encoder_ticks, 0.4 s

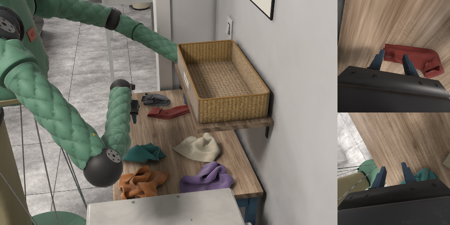R joints 46 40 -85 128 45 -70 11, 481 10 901, 9 37 -93, 97 -25 -1, 43. L joints 57 42 -80 88 67 -74 -26, 800 244 837, 2 -5 -100, -95 -32 0, 50. Torso joints 856. Base. Camera 495 -1550 1871, 9 85 -52, 99 -12 -3
2574,2506,1084,3509,2562,1254,2175,43,2694,2530,1143,3051,2809,1206,1757,50,856,0,0,2048

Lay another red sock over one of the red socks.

2575,2506,1085,3508,2563,1255,2174,43,2693,2541,1140,3072,2808,1204,1742,50,856,0,0,2048
